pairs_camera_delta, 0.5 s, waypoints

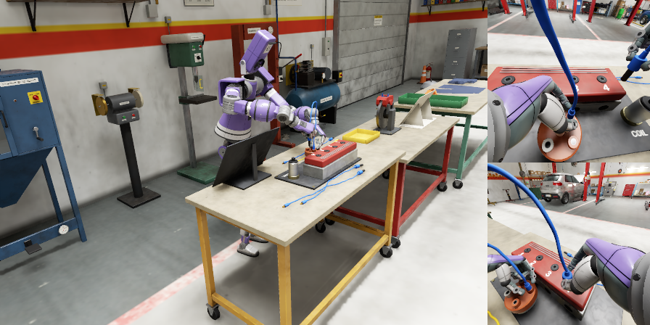R 364 -143 1901, 29 58 76, 91 9 -41, 7, tips 14 31 124, 15 61 125, 7 45 63, -10 38 59. L 422 -96 2055, -39 92 -8, -82 -31 48, 15, tips 15 -26 125, 15 -67 125, 7 -43 73, -10 -40 66. Base. Camera 791, -7 -93 -35

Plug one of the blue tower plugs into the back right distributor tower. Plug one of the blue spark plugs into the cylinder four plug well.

R: position x=+0 y=+0 z=+0 grip=-7 thumb thumb_x=+3 thumb_y=+20 thumb_z=-7 index index_x=+3 index_y=-19 index_z=-7 middle middle_x=+0 middle_y=+0 middle_z=+0 ring ring_x=+0 ring_y=+0 ring_z=+0 | L: position x=+9 y=-16 z=+3 grip=+1 thumb thumb_x=+0 thumb_y=+0 thumb_z=+0 index index_x=+0 index_y=+0 index_z=+0 middle middle_x=+0 middle_y=+0 middle_z=+1 ring ring_x=+0 ring_y=+0 ring_z=+0
